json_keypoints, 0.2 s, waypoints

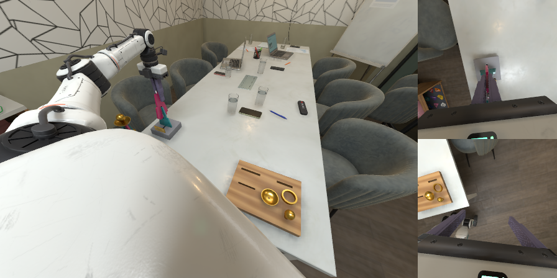R 465 -344 343, 0 0 -100, 0 -100 0, 128. L 371 714 212, 1 0 -100, 40 -92 0, 7. Base. Head 48 47. Camera 123 60 597, 46 51 -73, 75 -67 0
{"right": {"points": [465.0, -344.5, 462.5, 465.1, -270.4, 342.5, 464.9, -418.4, 342.5]}, "left": {"points": [370.1, 713.4, 332.3, 376.4, 701.2, 212.3, 365.4, 726.2, 212.3]}, "base": [0.0, 0.0, 0.000], "head": [0.842, 0.817]}

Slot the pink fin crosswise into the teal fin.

{"right": {"points": [464.9, -344.6, 462.5, 465.0, -270.6, 342.5, 464.8, -418.6, 342.4]}, "left": {"points": [370.0, 713.4, 319.3, 375.0, 704.4, 199.3, 366.8, 723.0, 199.3]}}
